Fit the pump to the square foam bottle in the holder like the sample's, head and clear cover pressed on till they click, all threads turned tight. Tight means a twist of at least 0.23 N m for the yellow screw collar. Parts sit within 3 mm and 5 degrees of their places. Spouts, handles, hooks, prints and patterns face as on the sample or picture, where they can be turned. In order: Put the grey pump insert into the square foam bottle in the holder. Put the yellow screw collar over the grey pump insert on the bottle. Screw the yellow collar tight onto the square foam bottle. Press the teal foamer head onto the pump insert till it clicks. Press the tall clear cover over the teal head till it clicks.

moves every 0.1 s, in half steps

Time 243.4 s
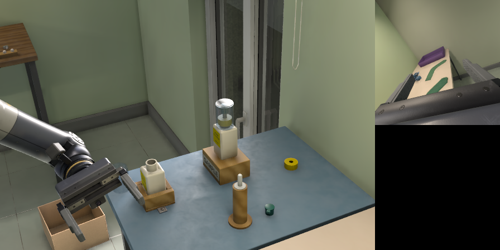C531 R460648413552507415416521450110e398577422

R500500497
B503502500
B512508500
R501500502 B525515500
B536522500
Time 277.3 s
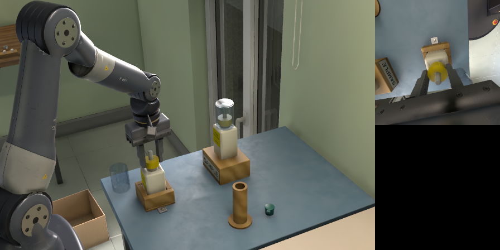C531 R466698525500600500408500461039e430582475

R500498500500606500500
R500500500500606500500
R502500499500608500500
R500500497500608500500
R500500497499606498500
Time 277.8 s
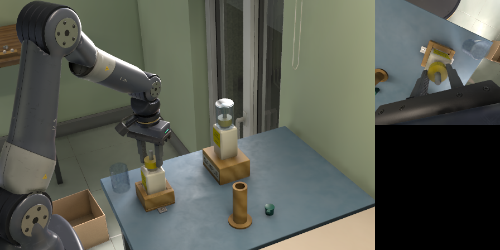C531 R466698525499600500417500556039e430582475

R499498498499606498500
R499500498500606500500
R500500497500606500500
R500500497500606500500
R502500499499606498500
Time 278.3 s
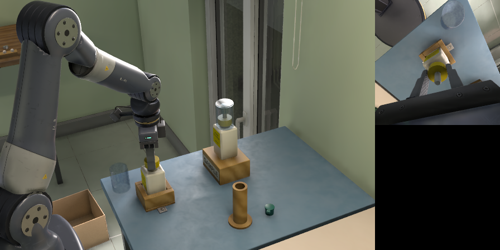C531 R466698525500600500502500600039e430582475

R500500497499606498500
R500500497500606500500
R500500497500606500500
R500500497500608500500
R500500497500606500500
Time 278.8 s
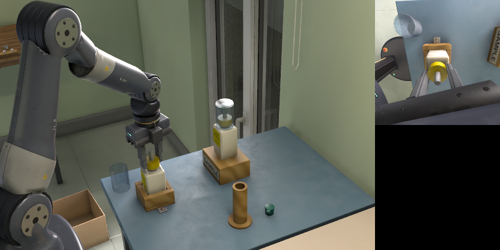C531 R466698525500600500585500553039e430582475

R500500497500606500500
R500500497498606501500
R499500498498606501500
R499500498499580498500
R499500498499536498500
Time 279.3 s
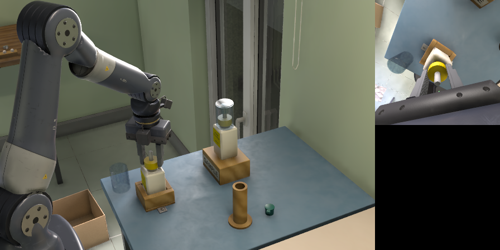C531 R466698525500600500594500465039e430582475

hold
R500498497
hold
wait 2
R499498496
hold
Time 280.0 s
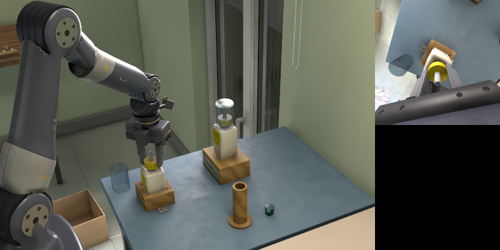C531 R466698525500600500592500461039e430582475

hold
R500498497500500500512
R500498497500498500500
R499498498500486500500
R499498498500450500500
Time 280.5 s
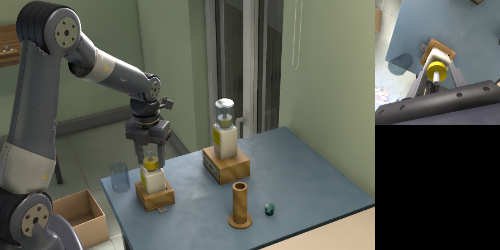C531 R466698524500600500594500465051e430582475

R500498497500414500500
R500498497501398502500
R500500500501394502500
R500500500502394499500
R500500497502394499500
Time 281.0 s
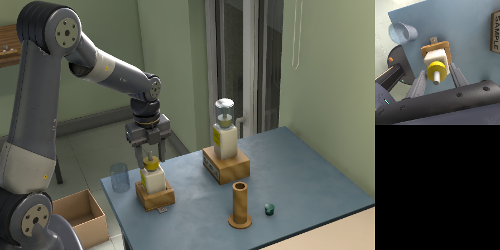C531 R466698525500600500585500552051e430582475

R499498496500394500500
R500498497500392500500
R500498500501392502500
R499498498501394502500
R500500497500396500500
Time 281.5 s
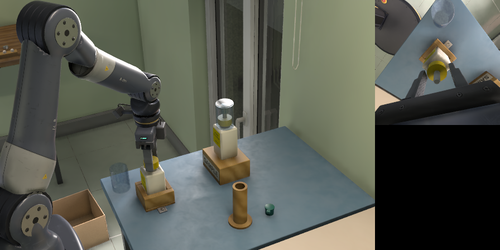C531 R466698525500600500503500600051e430582475

R500500497502394499500
R499500498500394500500
R499498498500394500500
R499498498500394500500
R500498497501394502500
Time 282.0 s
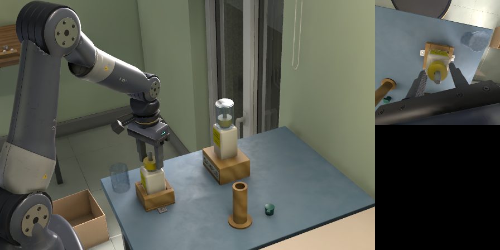C531 R466698525500600500418500557051e430582475

R500498497501394502500
R502500499502394499500
R499500498502394499500
R499498498500394500500
R500498497500394500500
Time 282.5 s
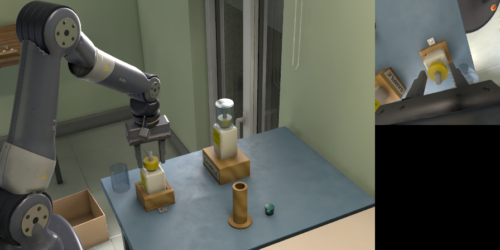C531 R466698525500600500407500462051e430582475

R500500497500394500500
R500500497500394500500
R499498498501394502500
R499498498503392500500
R502498499502402499485
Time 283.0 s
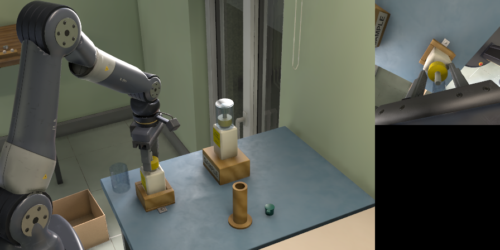C531 R466698524500600500481500402051e430582475

R500498497500442500500
R499500498500492500500
R499500498500546500500
R499500498500586500500
R499500498500604500500
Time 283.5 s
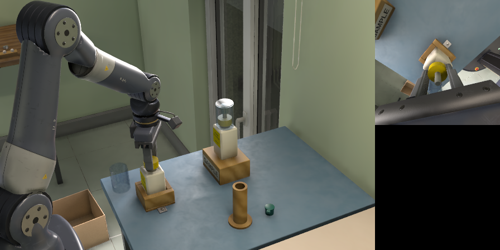C531 R466698524500600500473500404039e430582475

R500500500500606500500
R500500500500608500500
R500500497500606500500
R500500497500606500500
R502500499500608500500
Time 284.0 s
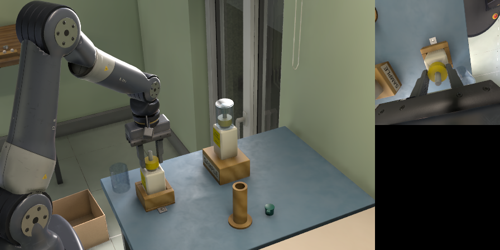C531 R466698525500600500405500469039e430582475

R502500499500608500500
R502500499500608500500
R499500498500606500500
R499500498500606500500
R500500497500606500500
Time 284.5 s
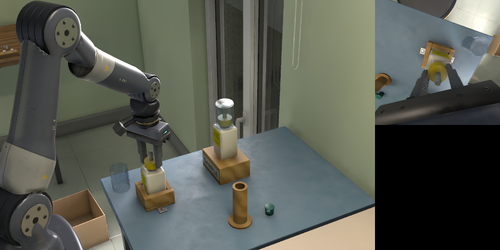C531 R466698525500600500423500563039e430582475

R502500499500608500500
R502500499498606501500
R502500499500604500500
R500500497499588498500
R500500497499574498500
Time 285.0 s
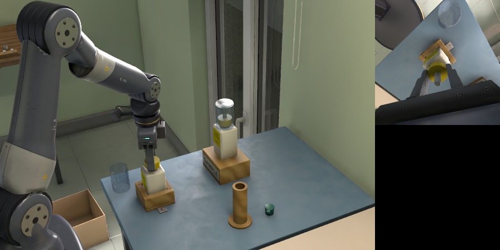C531 R466698525500600500506500600039e430582475

R500500497500568500500
R500500497500566500500
R500500497500566500500
R500500497500566500500
R500500497500566500500
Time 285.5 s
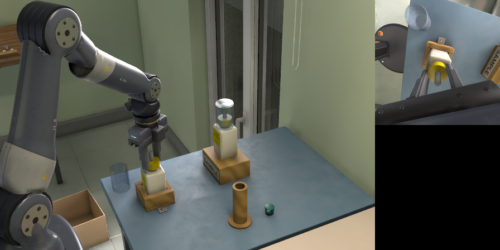C531 R466698525500600500563500577039e430582475

R500500497499562498500
R500498497500494500500
hold
hold
hold
hold
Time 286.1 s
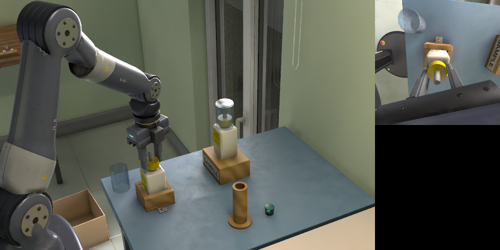C531 R466699524500600500571500571040e430582475

R500498500500498500490
hold
hold
R499498498500506500500
R499498498500516500500
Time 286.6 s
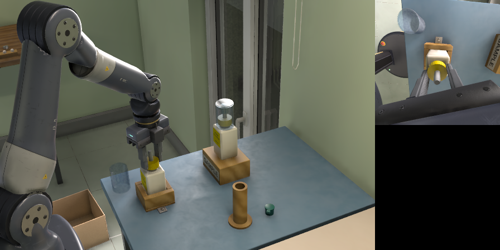C531 R466698525500600500573500568039e430582475

R500498497500522500500
R500500497500524500500
R499498498501528502500
R499498498501530502500
R499498498501530502500
